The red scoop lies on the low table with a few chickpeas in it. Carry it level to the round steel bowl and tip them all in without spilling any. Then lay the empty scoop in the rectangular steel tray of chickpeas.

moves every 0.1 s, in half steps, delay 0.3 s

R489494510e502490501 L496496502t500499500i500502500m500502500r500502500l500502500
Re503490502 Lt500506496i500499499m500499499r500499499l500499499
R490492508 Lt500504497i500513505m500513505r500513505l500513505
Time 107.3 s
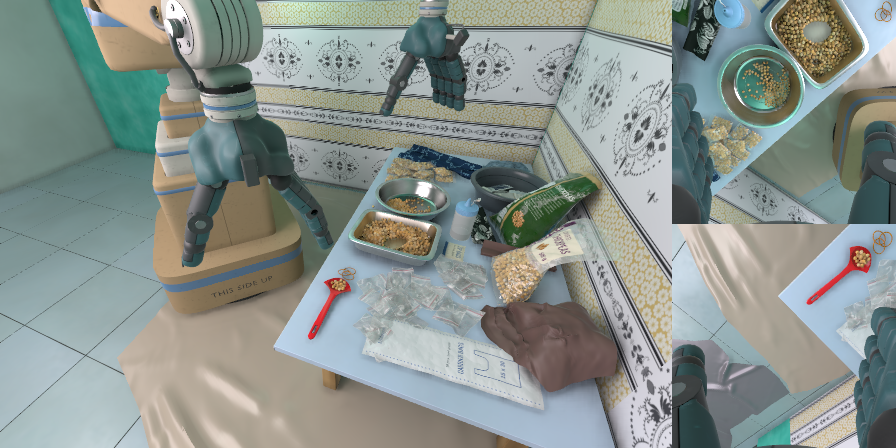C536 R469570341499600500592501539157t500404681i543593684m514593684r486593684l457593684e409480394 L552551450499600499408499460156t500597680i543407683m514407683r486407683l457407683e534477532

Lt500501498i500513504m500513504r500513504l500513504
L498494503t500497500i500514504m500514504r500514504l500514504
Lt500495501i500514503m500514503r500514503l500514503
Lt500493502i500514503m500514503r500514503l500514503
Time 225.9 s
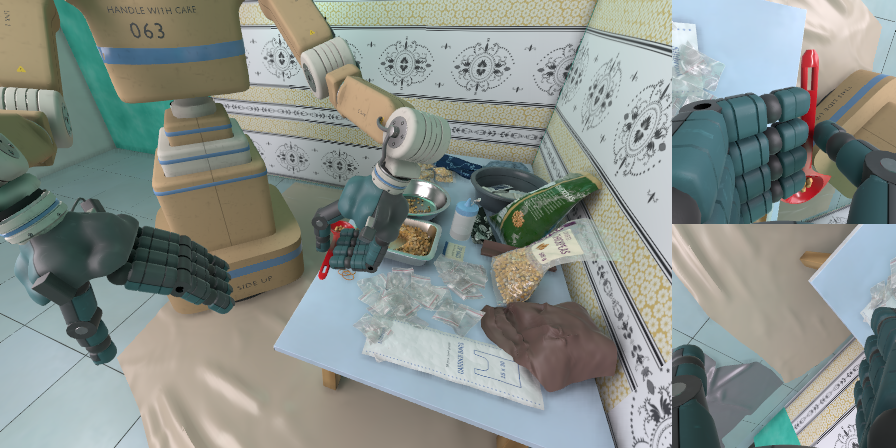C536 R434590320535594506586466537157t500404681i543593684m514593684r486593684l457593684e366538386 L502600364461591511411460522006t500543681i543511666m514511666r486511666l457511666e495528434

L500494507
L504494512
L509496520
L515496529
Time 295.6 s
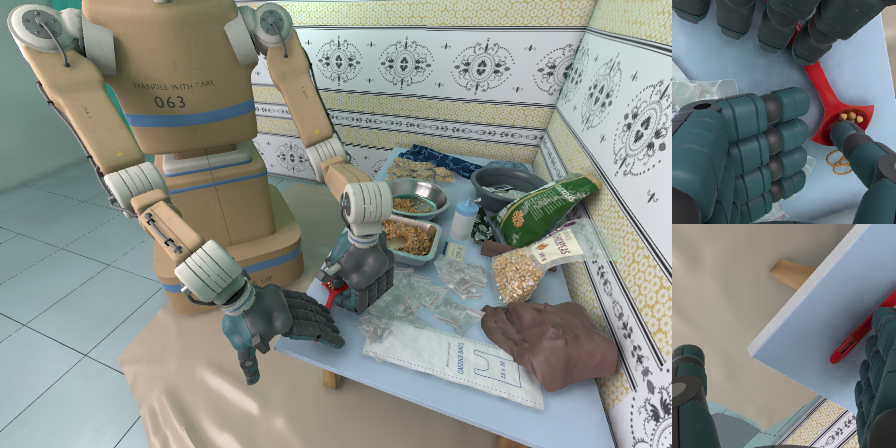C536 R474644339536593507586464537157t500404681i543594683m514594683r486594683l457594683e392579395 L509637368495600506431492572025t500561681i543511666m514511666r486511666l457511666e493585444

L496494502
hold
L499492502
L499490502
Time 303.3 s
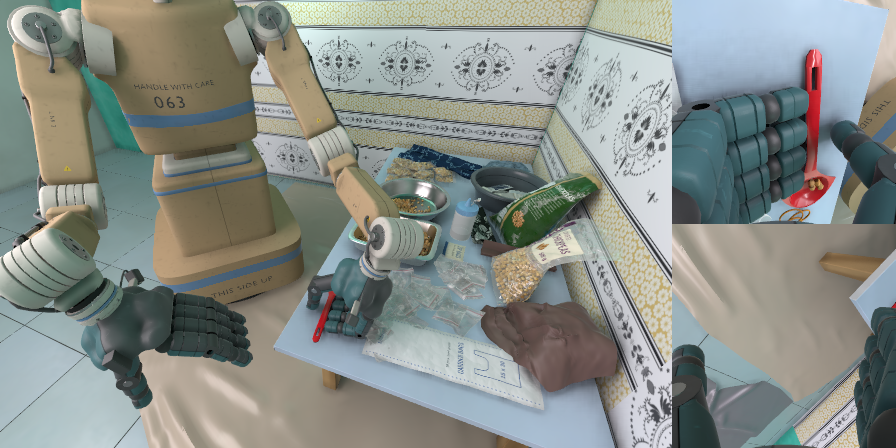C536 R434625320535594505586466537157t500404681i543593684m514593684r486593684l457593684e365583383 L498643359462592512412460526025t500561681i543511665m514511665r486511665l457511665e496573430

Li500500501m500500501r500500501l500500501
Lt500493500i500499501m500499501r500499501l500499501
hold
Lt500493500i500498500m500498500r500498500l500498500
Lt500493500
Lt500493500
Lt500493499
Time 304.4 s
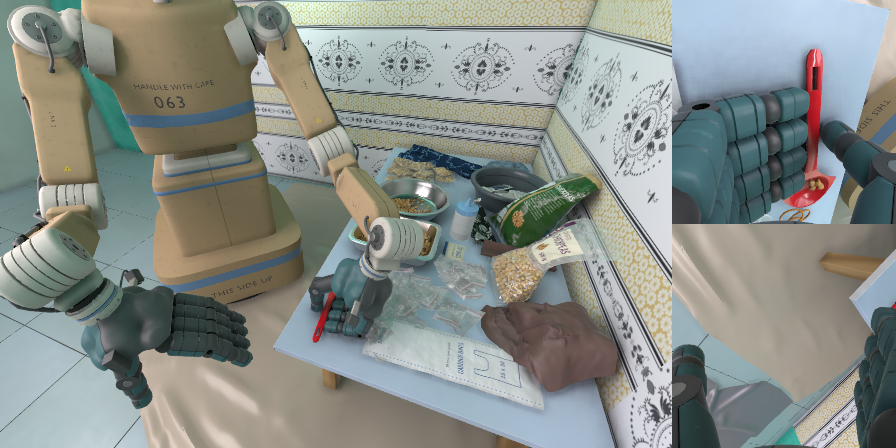C536 R434625320535594505586466537157t500404681i543593684m514593684r486593684l457593684e365583383 L498643359462592512412460526014t500550680i543510666m514510666r486510666l457510666e496573430

Li500502500m500502500r500502500l500502500
hold
Li500500499m500500499r500500499l500500499
Li500499500m500499500r500499500l500499500
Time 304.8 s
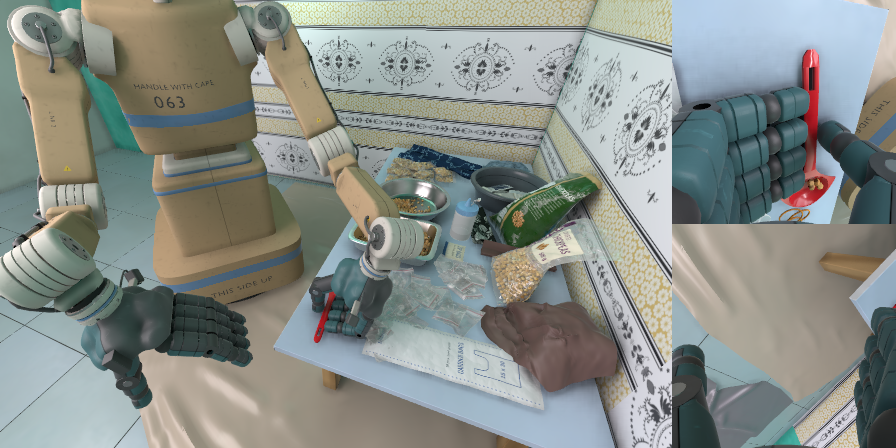C536 R434625320535594505586466537157t500404681i543593684m514593684r486593684l457593684e365583383 L498643359462592512412460526010t500547681i543511666m514511666r486511666l457511666e496573430

Lt500494500i500498500m500498500r500498500l500498500
hold
Lt500495500
L501498503i500501500m500501500r500501500l500501500
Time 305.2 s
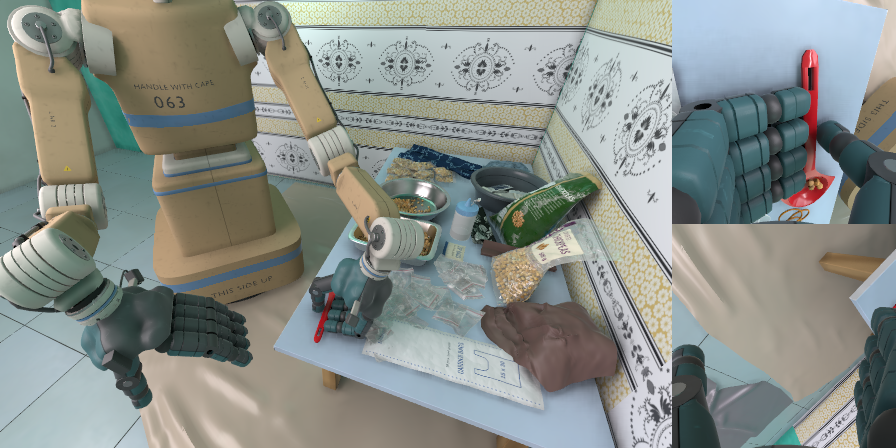C536 R434625320535594505586466537157t500404681i543593684m514593684r486593684l457593684e365583383 L498643359462592512412460526010t500546681i543511666m514511666r486511666l457511666e496573430

Li500501500m500501500r500501500l500501500
hold
R499496502
hold
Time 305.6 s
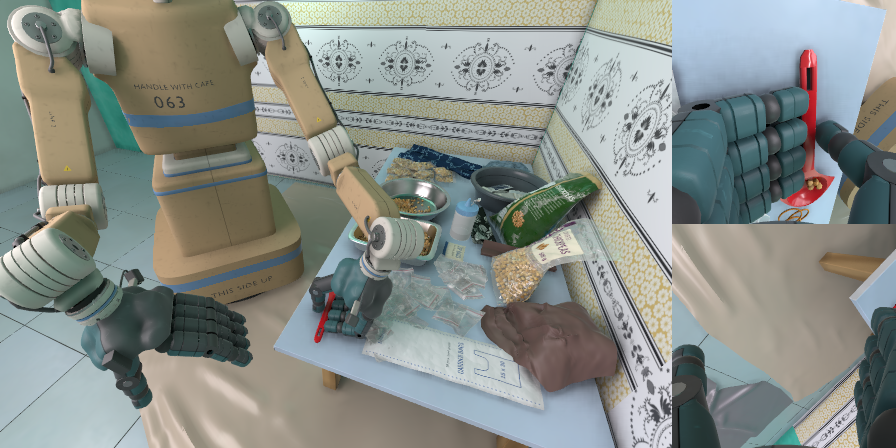C536 R434625320535594505586466537157t500404681i543593684m514593684r486593684l457593684e365583383 L498643359461591512412460526009t500545681i543510666m514510666r486510666l457510666e496573430

hold
hold
Lt500494499i500500499m500500499r500500499l500500499
hold
hold
Lt500495500
Li500500501m500500501r500500501l500500501
Li500501501m500501501r500501501l500501501
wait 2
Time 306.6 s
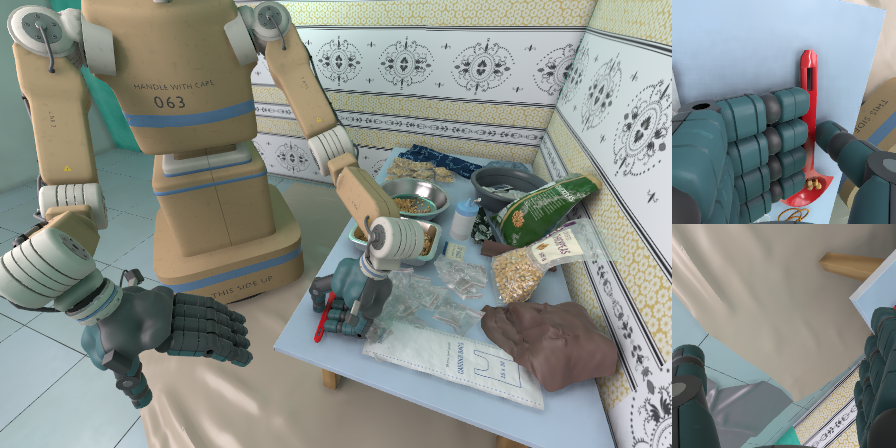C536 R434625320535594505586466537157t500404681i543593684m514593684r486593684l457593684e365583383 L498643359461591512412460526008t500544681i543510665m514510665r486510665l457510665e496573430

Li500501499m500501499r500501499l500501499
hold
Li500499499m500499499r500499499l500499499
hold
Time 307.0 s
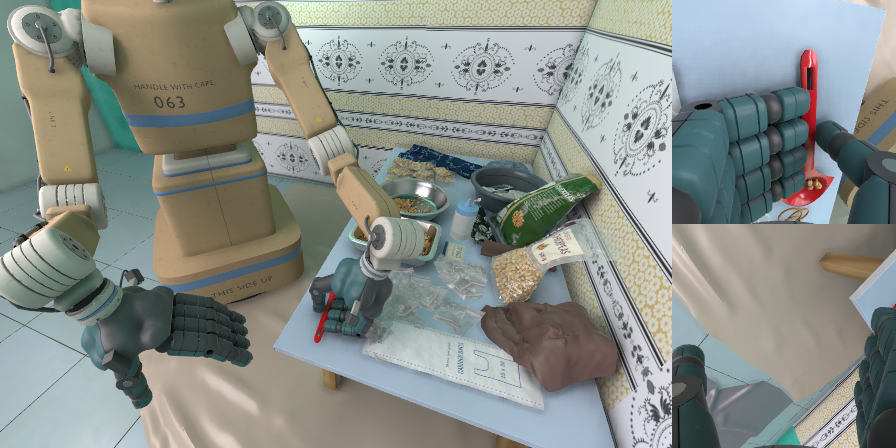C536 R434625320535594505586466537157t500404681i543593684m514593684r486593684l457593684e365583383 L498643359461591512412460526008t500545681i543511667m514511667r486511667l457511667e496573430

Li500498500m500498500r500498500l500498500
hold
L501498503i500500501m500500501r500500501l500500501
L501496503i500502500m500502500r500502500l500502500
L501494503
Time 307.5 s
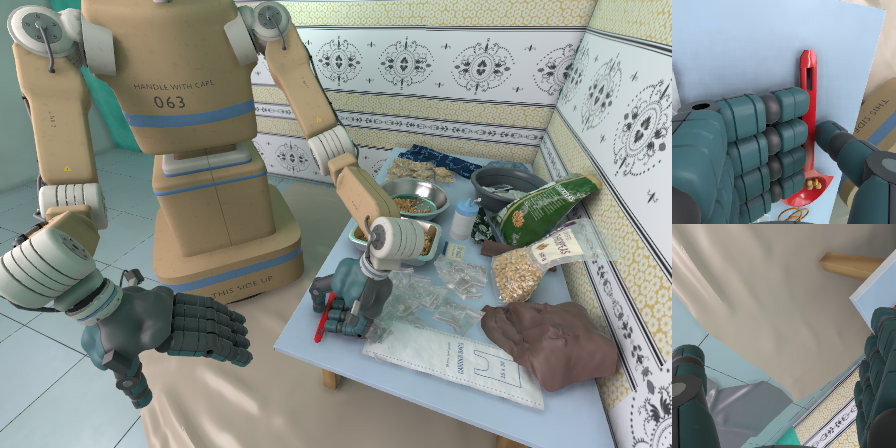C536 R434625320535594505586466537157t500404681i543593684m514593684r486593684l457593684e365583383 L498643359461591512412460526009t500544681i543510666m514510666r486510666l457510666e496573430

L501492503
L499490502t500495500
L501486506
L502484511
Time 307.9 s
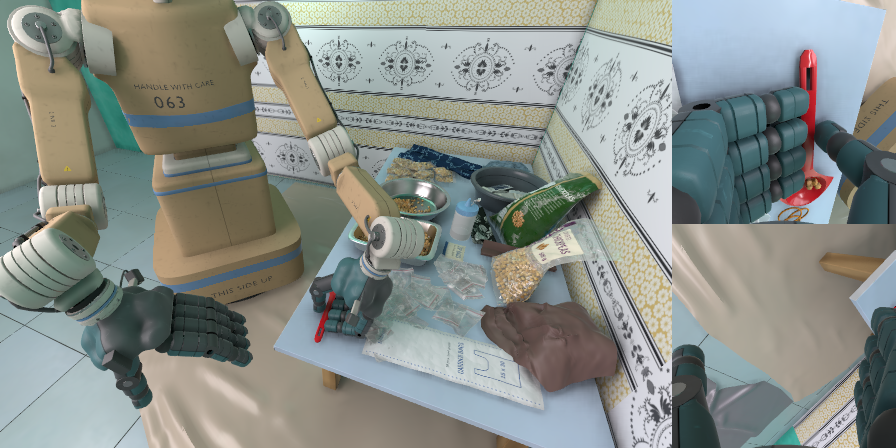C536 R434625320535594505586466537157t500404681i543593684m514593684r486593684l457593684e365583383 L498642359462592512412460526007t500543681i543510666m514510666r486510666l457510666e496573430

L506482516
L509480523t500495499
L512480526i500501499m500501499r500501499l500501499
L512482526
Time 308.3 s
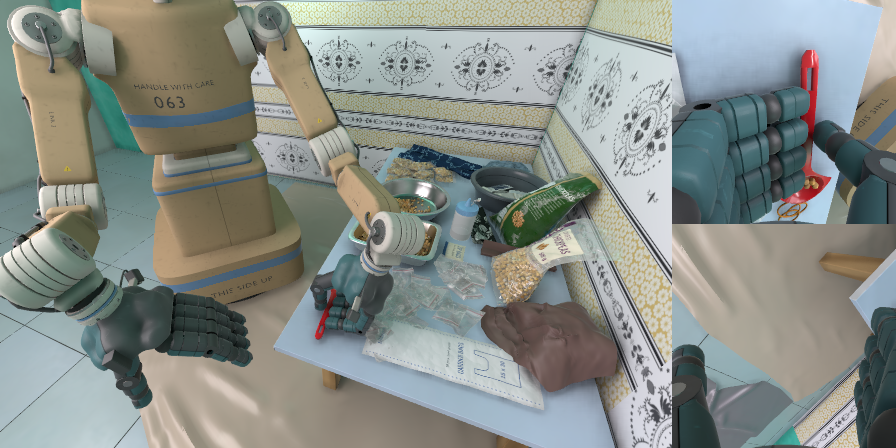C536 R434625320535594505586466537157t500404681i543593684m514593684r486593684l457593684e365583383 L499640361462592512412460526006t500542681i543510666m514510666r486510666l457510666e497575433

L510484521
L508488514
L504492509
hold
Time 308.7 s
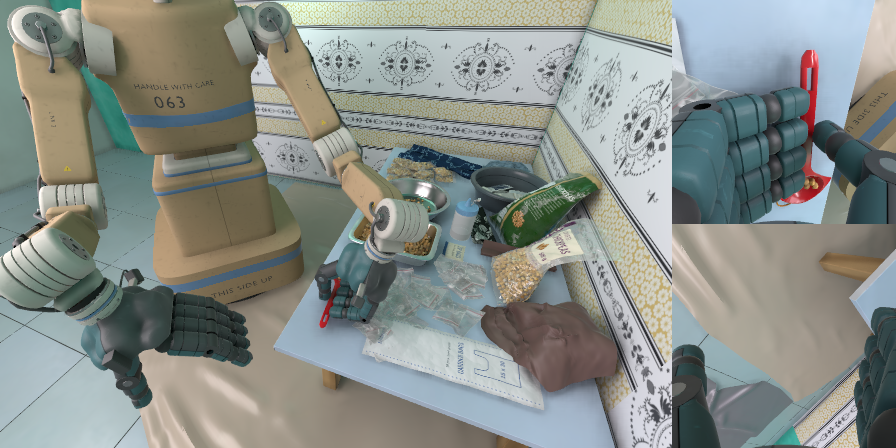C536 R434625320535594505586466537157t500404681i543593684m514593684r486593684l457593684e365583383 L502637366463592512412461526006t500542681i543510666m514510666r486510666l457510666e500577438

hold
hold
R499492502 L497490501
R500480500e505478496 L498478499e496476488
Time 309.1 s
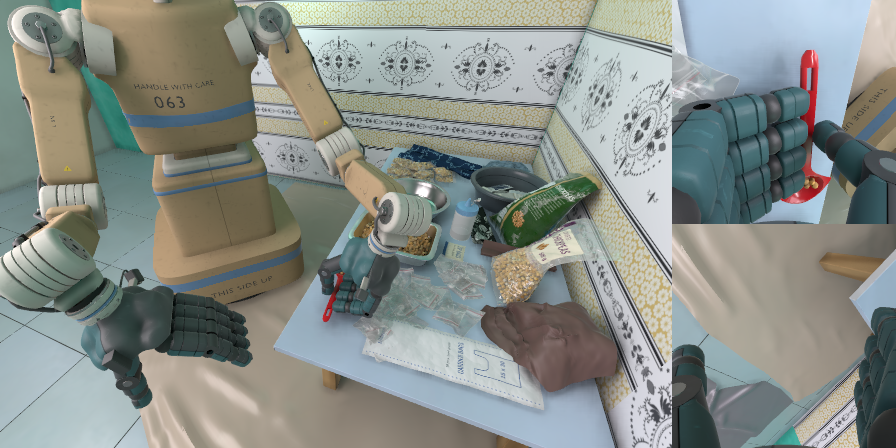C536 R434625320535594505586466537157t500404681i543593684m514593684r486593684l457593684e365583383 L503636367462592512412460526006t500542681i543510666m514510666r486510666l457510666e501577438

R499464497498500499500e507460497 L501464498e494456487
R501448498e506446499 L501450498498500499500e491442487
R499446502e507442500 L499444502e493440488
R499448502e507442500 L499448502e491438487
R499454502500500500500e507444500 L497454501e491440487
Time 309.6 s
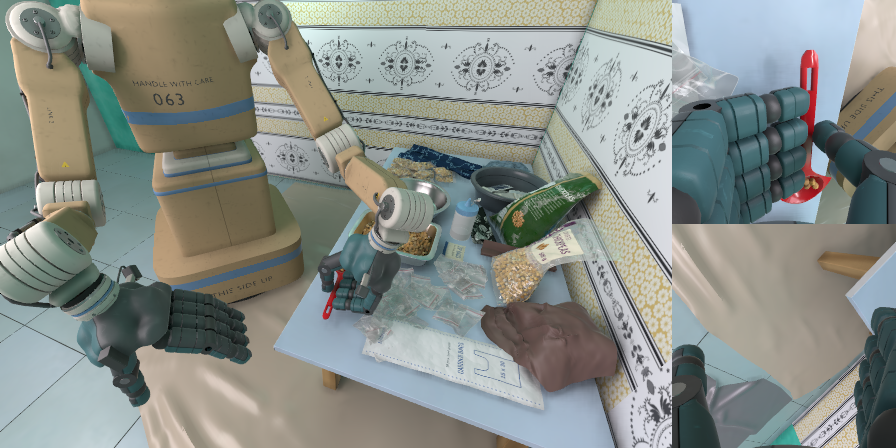C536 R435619320535593504586466538157t500404681i543593684m514593684r486593684l457593684e365576383 L503631366462592512412461526006t500542681i543510666m514510666r486510666l457510666e500570438

R499458502e506446502 L497458501e491440487
R498458503e506446502 L499456502e490440489
R499456502e507444500 L498456503e490438489
R499458502e507442500 L498456503e491438487
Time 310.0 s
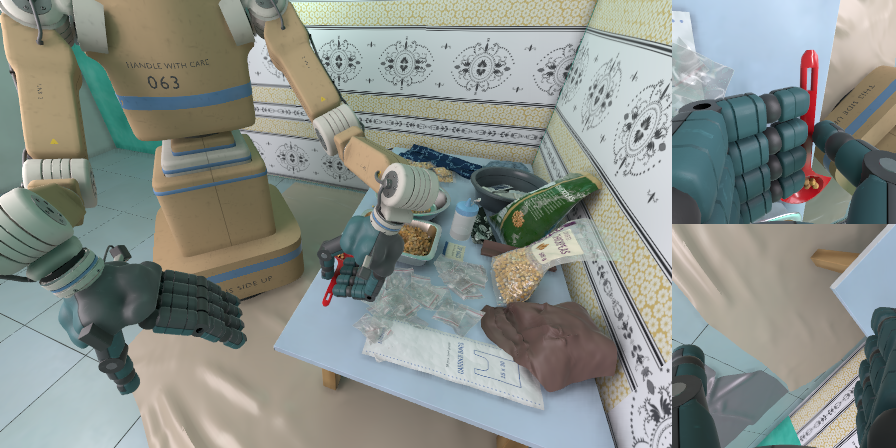C536 R435609320535593504586466538157t500404681i543593684m514593684r486593684l457593684e365565384 L503620366462592511412461527006t500542681i543510666m514510666r486510666l457510666e499559437

R499460502e507444500 L498458503e491438487
R496462502e507444500 L498460503e492436486
R496460502e507442500 L498458503e491434485
R498460503e507440500 L498458503e491432485
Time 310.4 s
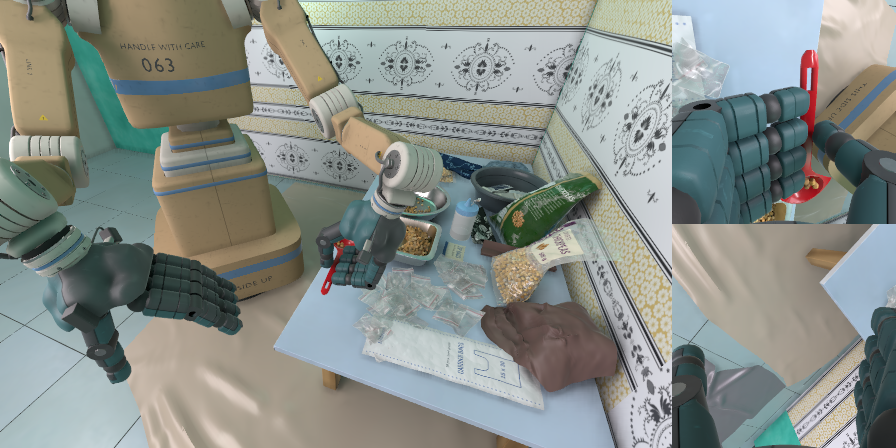C536 R435600320535593504586466538157t500404681i543593684m514593684r486593684l457593684e366554385 L503611366462592512412461527006t500542681i543510666m514510666r486510666l457510666e498547437

R498462503500500500500e508440498 L497460505e490430482
R498470503e510440499 L497470505e489428481
Re508456498 L497482505e491444480
R498494503500500500500 L497492505501500498500e495468482
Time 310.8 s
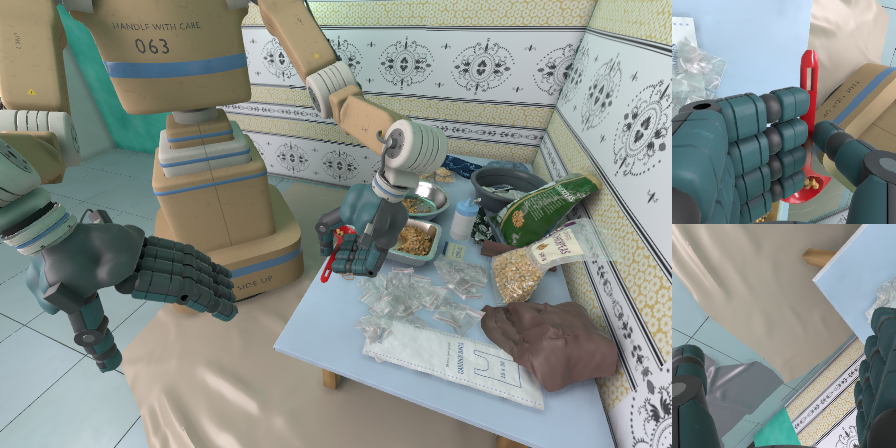C536 R435592320535594505586466538157t500404681i543593684m514593684r486593684l457593684e366543386 L503603367462592512412461527006t500542681i543510666m514510666r486510666l457510666e496535437

R498500503 Le497488486
L498492503500500500500
R499490502500500500500
hold
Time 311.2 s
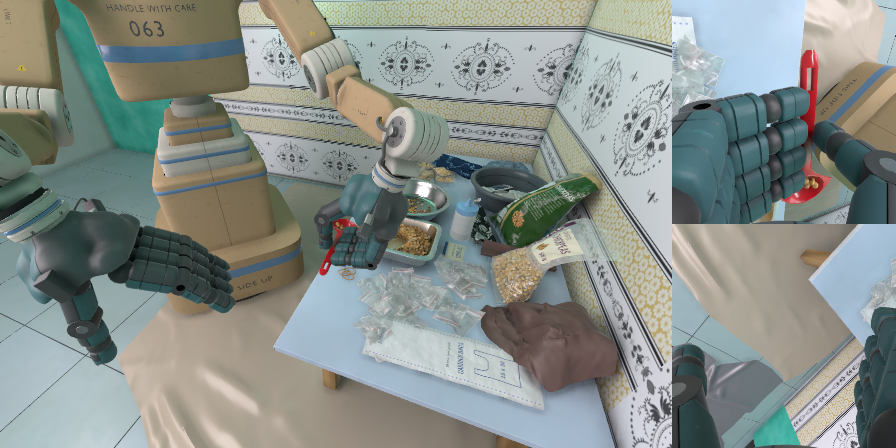C536 R434590320535594505586466538157t500404681i543593684m514593684r486593684l457593684e366538387 L502601367463592512412461526006t500542681i543510666m514510666r486510666l457510666e495529436

L500494504
L502494508
L506494513
L510494521
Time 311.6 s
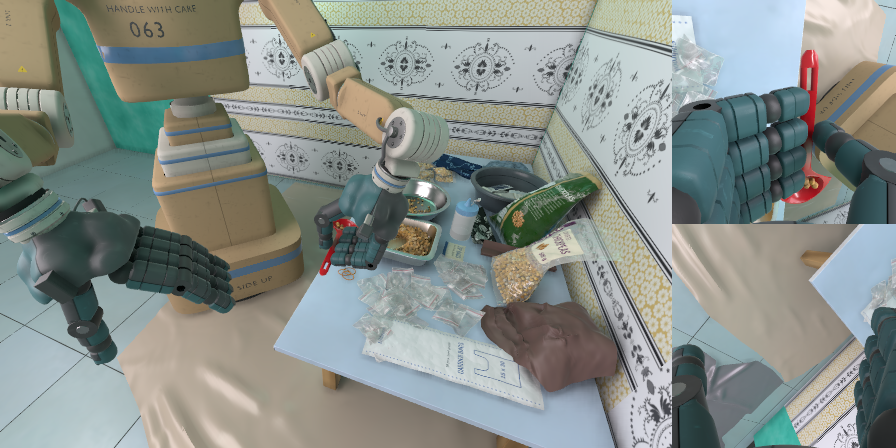C536 R434590320535594505586466537157t500404681i543593684m514593684r486593684l457593684e366538387 L503601367462592512412460526006t500542681i543510666m514510666r486510666l457510666e495529436

L517496530498502499500
R499496502 L522496540
L526496548
L536494556498502499500
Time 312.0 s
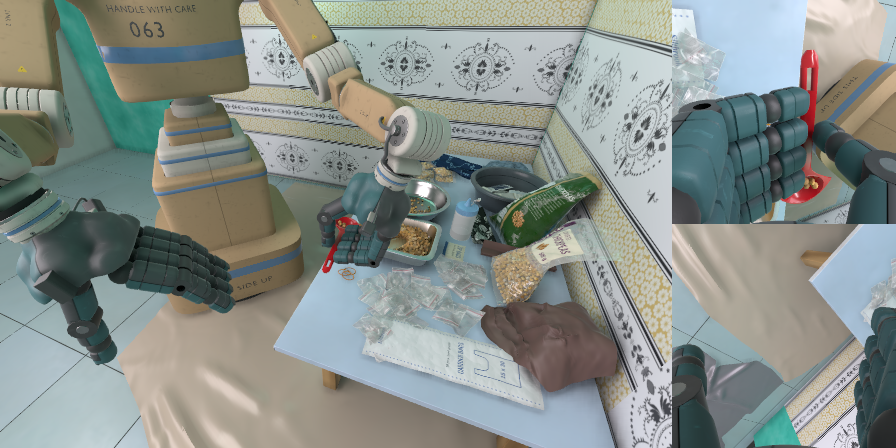C536 R434590320535594505586466538157t500404681i543593684m514593684r486593684l457593684e366538387 L505601370463592512412461527006t500542681i543510666m514510666r486510666l457510666e497532440

L540494564
L546496572499502497500
L549498579499504497500
L553500581498504499500
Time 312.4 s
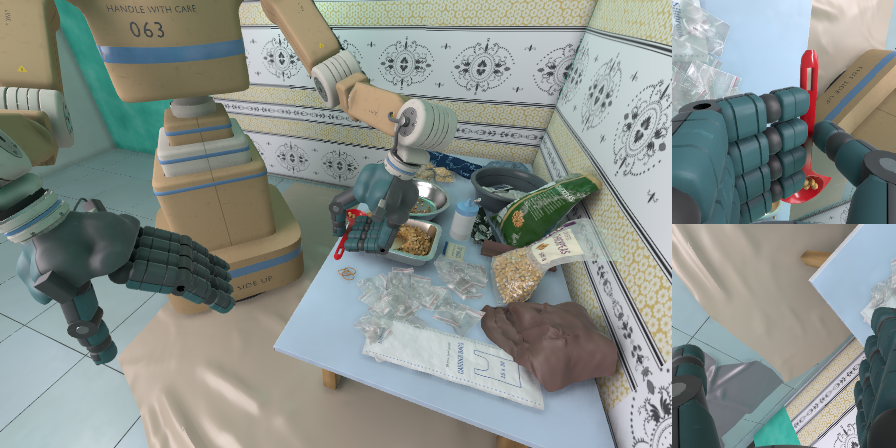C536 R434590320535594505586466538157t500404681i543593684m514593684r486593684l457593684e366538387 L512601381464593511412462529006t500542681i543510666m514510666r486510666l457510666e502538452

L553500581498502499500
L553502581499502497500
L550502582499504497500
L551504580
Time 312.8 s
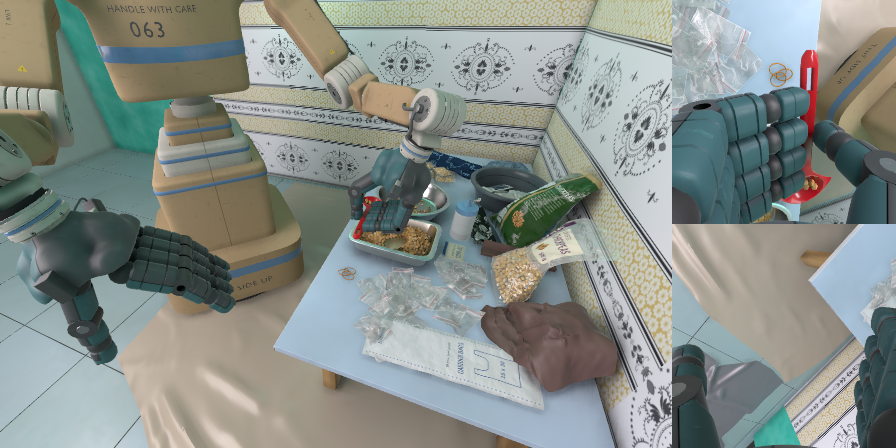C536 R434590320535594505586466538157t500404681i543593684m514593684r486593684l457593684e366538387 L523602397466593511412464531006t500542681i543510666m514510666r486510666l457510666e510541468

L553504581498502499500
L553504581498504499500
L551504580499504497500
L550506577499502497500
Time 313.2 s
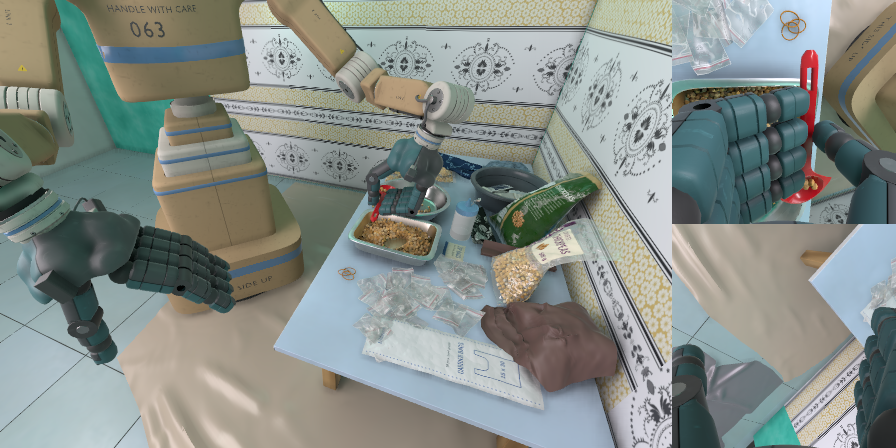C536 R434590320535594505586466538157t500404681i543593684m514593684r486593684l457593684e366538386 L535603415467594510412466533006t500542681i543510666m514510666r486510666l457510666e517539483

L549506576499502497500
L545504571499502497500
L540502561499502497500
L533500552498502499500
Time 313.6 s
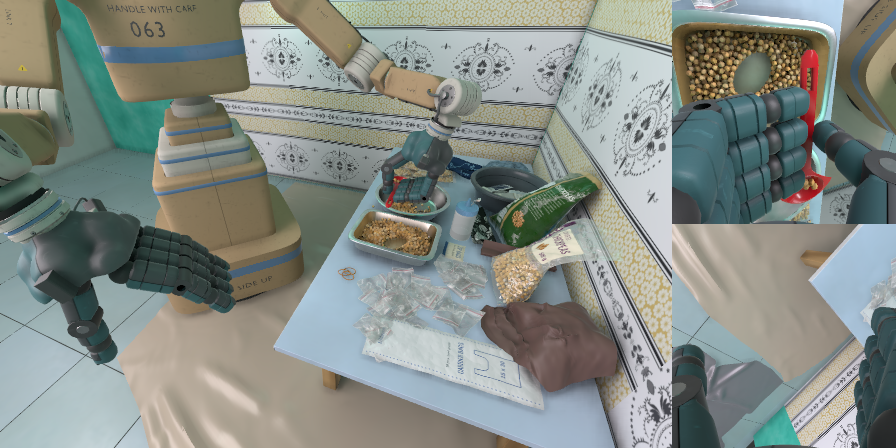C536 R434590320535594505586466538157t500404681i543593684m514593684r486593684l457593684e366538386 L547606432469595510412468536006t500542681i543510666m514510666r486510666l457510666e522535497

L529498544498502499500
L522498536499502497500
L514498526
L510496518
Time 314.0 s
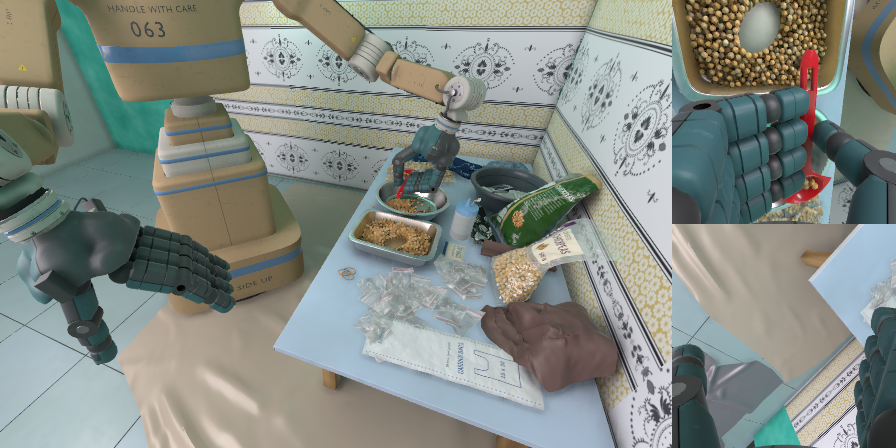C536 R434590320535594505586466538157t500404681i543593684m514593684r486593684l457593684e366538386 L555607444470595509413469537006t500542681i543510666m514510666r486510666l457510666e525531505

L505496510
hold
hold
hold
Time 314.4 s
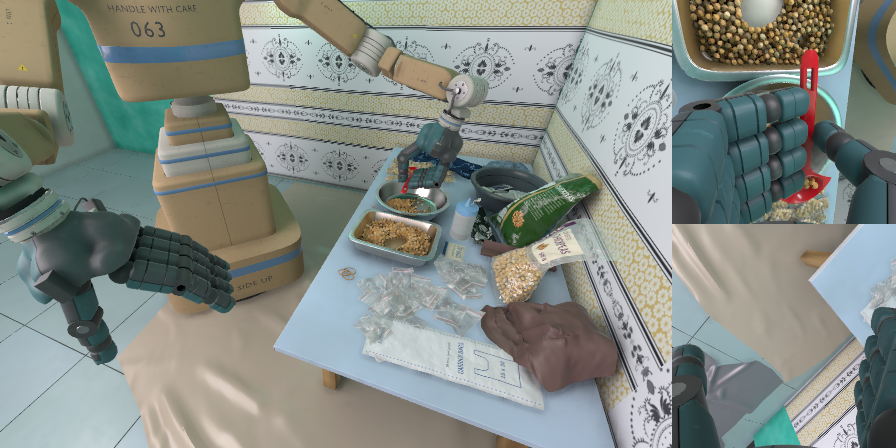C536 R434590320535594505586466538157t500404681i543593684m514593684r486593684l457593684e366538386 L559607449471595509413469538006t500542681i543510666m514510666r486510666l457510666e526529507

hold
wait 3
L497500501498502496500
L497506501496502495500
L497514501494502491500
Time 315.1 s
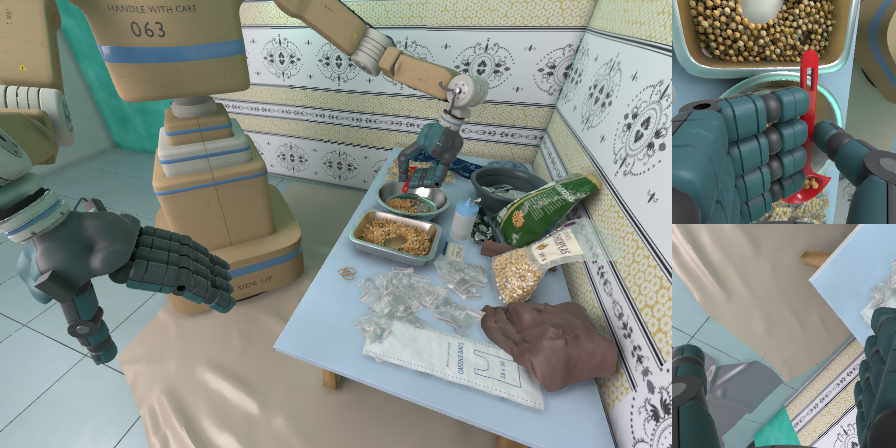C536 R434590320535594505586466538157t500404681i543593684m514593684r486593684l457593684e366538386 L559607450471595509413469538006t500542681i543510666m514510666r486510666l457510666e526529507

L498522499492504486500
L497528501489506481500
L497532501483508478500
L494532501481510474500
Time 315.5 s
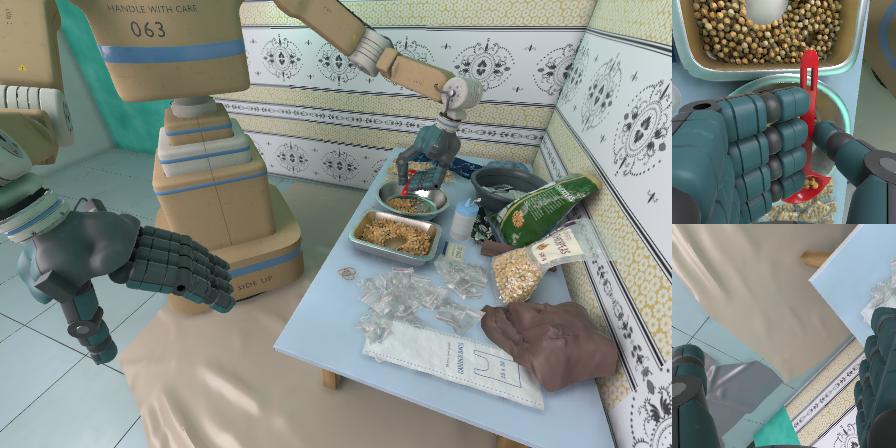C536 R434590320535594505586466538157t500404681i543593684m514593684r486593684l457593684e366538386 L559611449478597506412477541006t500542681i543510666m514510666r486510666l457510666e524531511

L493528503479512473500
L491520504479512473500
L488512504478514474500
L487506506477514476500
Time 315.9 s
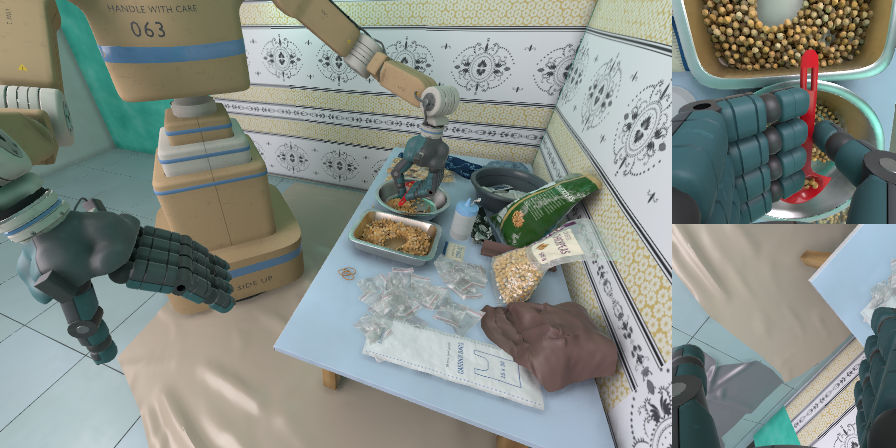C536 R434590320535594505586466538157t500404681i543593684m514593684r486593684l457593684e366538386 L559619449496600494413499549006t500542681i543510666m514510666r486510666l457510666e519533523

L488500507477514476500
L487494506477514476500
L486490508475514477500
L485488509475514477500
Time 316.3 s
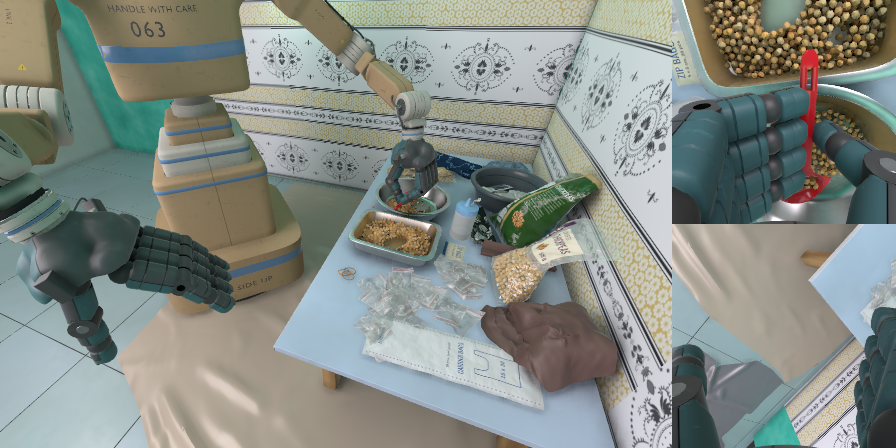C536 R434590320535594505586466538157t500404681i543593684m514593684r486593684l457593684e366538386 L557621450514597478420524556006t500542681i543510666m514510666r486510666l457510666e513533536

L486486510473512478500
L486484510472512480500
L487482513471510482500
L486480515467508484500
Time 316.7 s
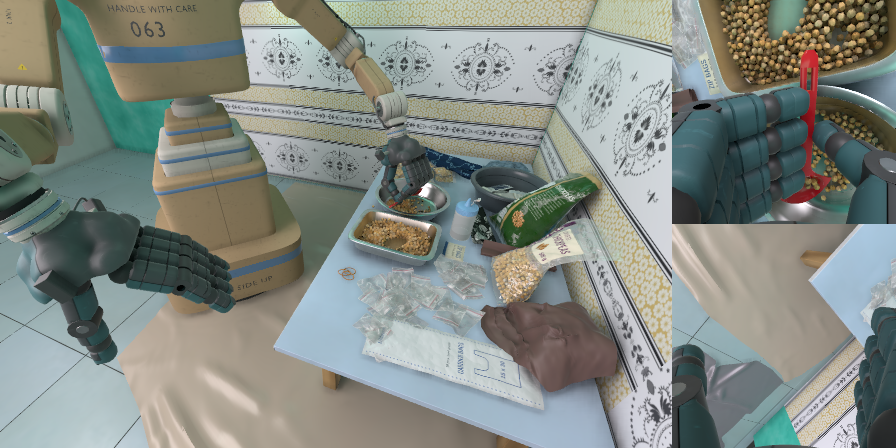C536 R434590320535594505586466538157t500404681i543593684m514593684r486593684l457593684e366538386 L554619451526587459432547556006t500542681i543510666m514510666r486510666l457510666e506529549

L486480515466506486500
L489482517465502487500
L494480517466498490500
L496480517470496495500
